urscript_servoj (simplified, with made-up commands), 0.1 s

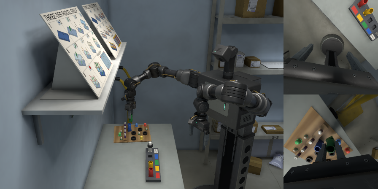R joints 99 76 -121 82 -68 5 -26, 410 -642 107, 0 0 -100, -84 -54 0, 27. L joints 119 17 -103 134 -68 16 -153, 368 117 286, 0 0 -100, 0 -100 0, 110. Torso joints 749. Base. Camera 1267 1041 1060, -46 -80 -37, -87 50 -1
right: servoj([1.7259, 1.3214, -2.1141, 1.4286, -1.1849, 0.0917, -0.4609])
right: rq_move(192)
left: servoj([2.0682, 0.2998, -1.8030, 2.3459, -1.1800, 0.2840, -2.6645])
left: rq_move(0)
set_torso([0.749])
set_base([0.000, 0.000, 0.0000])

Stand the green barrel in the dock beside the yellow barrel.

right: servoj([1.7977, 1.3313, -2.0727, 1.5044, -1.2925, 0.0715, -0.4148])
right: rq_move(203)
left: servoj([2.0679, 0.3001, -1.8034, 2.3445, -1.1803, 0.2840, -2.6663])
set_base([0.000, 0.000, -0.0004])
